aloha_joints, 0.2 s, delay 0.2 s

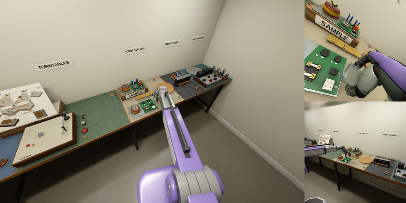R joints 3 86 129 6 -49 -10, 768 -12 109, 0 -1 -100, 100 8 0, 55, tips 16 13 122, 24 83 123, 6 82 123, -8 29 64, -17 31 56. Torso joints 674. Base. Camera 36 157 836, 69 -12 -72, -17 -99 0
[0.058, 1.497, 0.129, 0.104, -0.853, -0.182, 0.59, 0.016, 0.013, 0.122, 0.024, 0.083, 0.123, 0.006, 0.082, 0.123, -0.008, 0.029, 0.064, -0.017, 0.031, 0.056, 0.674, 0.000, 0.000, 0.000]

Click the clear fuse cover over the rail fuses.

[-0.059, 1.450, 0.110, 0.224, -0.834, -0.376, 0.43, 0.016, 0.039, 0.116, 0.023, 0.075, 0.124, 0.006, 0.065, 0.119, -0.008, 0.029, 0.063, -0.016, 0.031, 0.057, 0.674, 0.000, 0.000, 0.000]
